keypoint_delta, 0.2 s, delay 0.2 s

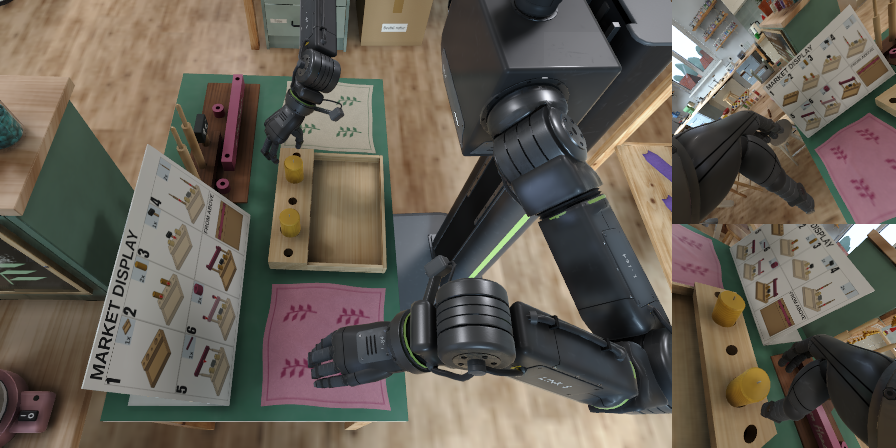R -84 760 589, -1 100 4, -81 2 -59, 50, tips 13 6 104, 20 68 105, 5 68 105, -8 34 51, -18 34 46. L 47 559 108, 0 100 0, 100 0 6, 81, tips 13 10 103, 18 -89 104, 3 -90 105, -11 -90 102, -24 -88 86. Base. Camera 1644, 4 88 47, 100 -4 0

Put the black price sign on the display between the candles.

R421463571506501478496499514t500504500i500501500m501500500r500500503l500499502 L500500500 B500500500
